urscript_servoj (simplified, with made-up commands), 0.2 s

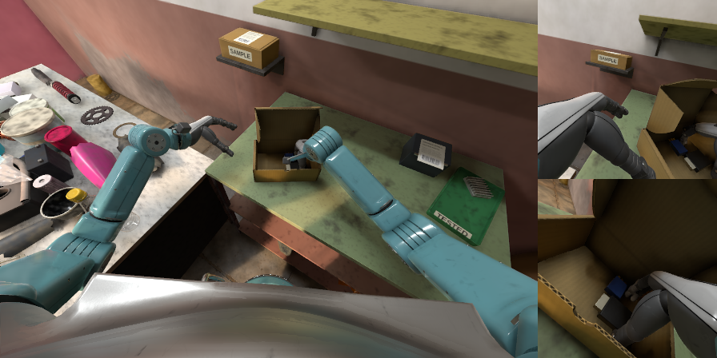R joints 42 13 -44 92 12 -81 39, 545 -79 820, -5 -1 -100, 99 10 -5, 77, tips 15 1 126, 21 92 126, 4 94 125. L joints 25 30 -14 107 54 -54 44, 547 152 931, 10 -78 -62, -99 -11 -2, 96, tips 15 12 123, 21 -101 126, 4 -106 125. Torso joints 297. Base. Head 4 57. Camera 142 5 1339, 54 4 -84, 7 -100 0
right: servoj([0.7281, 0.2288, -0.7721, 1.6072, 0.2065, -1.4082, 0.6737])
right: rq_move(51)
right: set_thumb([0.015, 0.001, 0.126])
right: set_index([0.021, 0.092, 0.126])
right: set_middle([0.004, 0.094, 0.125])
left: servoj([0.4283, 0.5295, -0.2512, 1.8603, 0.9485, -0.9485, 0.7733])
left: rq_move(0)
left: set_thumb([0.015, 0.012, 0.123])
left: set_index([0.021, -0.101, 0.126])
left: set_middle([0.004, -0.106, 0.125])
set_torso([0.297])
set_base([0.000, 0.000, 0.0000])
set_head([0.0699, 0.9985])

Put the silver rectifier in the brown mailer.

right: servoj([0.7324, 0.2289, -0.7694, 1.6156, 0.2098, -1.4200, 0.6725])
right: rq_move(33)
right: set_thumb([0.015, -0.003, 0.125])
right: set_index([0.021, 0.097, 0.125])
right: set_middle([0.004, 0.097, 0.125])
left: set_index([0.021, -0.106, 0.124])
